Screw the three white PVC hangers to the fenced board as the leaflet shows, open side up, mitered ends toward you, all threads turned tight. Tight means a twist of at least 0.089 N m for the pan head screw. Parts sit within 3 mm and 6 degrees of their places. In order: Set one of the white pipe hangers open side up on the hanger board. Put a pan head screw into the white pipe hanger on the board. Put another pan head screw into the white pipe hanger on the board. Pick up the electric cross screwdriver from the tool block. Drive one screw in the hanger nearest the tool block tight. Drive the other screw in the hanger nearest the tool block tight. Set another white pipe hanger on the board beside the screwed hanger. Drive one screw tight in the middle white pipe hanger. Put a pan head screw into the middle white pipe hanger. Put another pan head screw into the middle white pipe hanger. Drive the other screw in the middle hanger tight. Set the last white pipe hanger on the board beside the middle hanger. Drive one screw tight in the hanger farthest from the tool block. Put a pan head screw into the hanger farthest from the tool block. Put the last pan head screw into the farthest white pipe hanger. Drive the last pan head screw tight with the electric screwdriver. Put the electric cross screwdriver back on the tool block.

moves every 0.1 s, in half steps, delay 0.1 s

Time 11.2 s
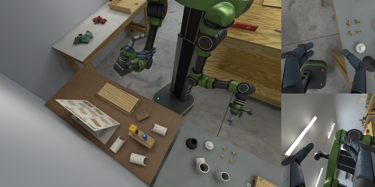C559 R499612385591458499542591494076t500453646i512546647m488546647e488704445 L635736326519593468423494437075t500547646i512454647m488454647e585725411

R526568374551532448500
R525580378556532455500
R525592384559530463500
R524602390560528471500
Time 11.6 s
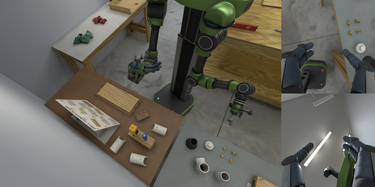C559 R502622362570435469569572506076t500453646i512546647m488546647e500711451 L635736326519593468423494437075t500547646i512454647m488454647e585725411

R523610400561526480500
R524616406562522486500
R523622414562520492500
R524626422561518496500
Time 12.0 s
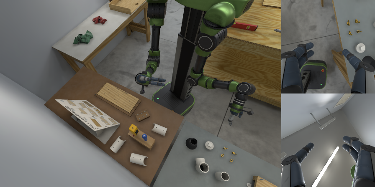C559 R505639345556442440579559517076t500453646i512546647m488546647e507716458 L635736326519593468423494437075t500547646i512454647m488454647e585725411

R525630429561514500500
R524632435560512504500
R524636441560510508500
R521636446559510510500
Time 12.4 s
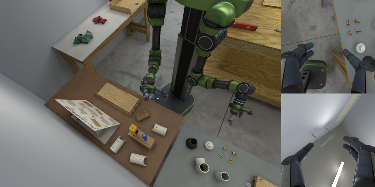C559 R508660333550464421581551528076t500453646i512546647m488546647e510718461 L635736326519593468423494437075t500547646i512454647m488454647e585725411

R520640452559508513500
R519642458561506516500
R517644462560504518500
R516644468562500520500
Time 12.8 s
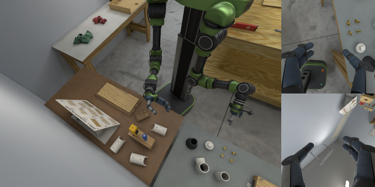C559 R511682324548493412580545540076t500453646i512546647m488546647e511718462 L635736326519593468423494437075t500547646i512454647m488454647e585725411

R512646471561498524500
R507646477563494526500
R500646482567492529500
R494644487569490531500
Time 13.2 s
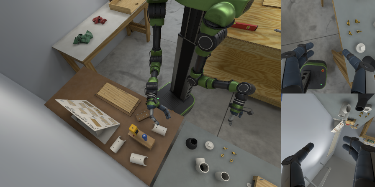C559 R513706319547527416574539555076t500453646i512546647m488546647e511717460 L635736326519593468423494437075t500547646i512454647m488454647e585725411

R485636492570486533500
R478624499570482535500
R469606504570476535500
R464588512568472535500
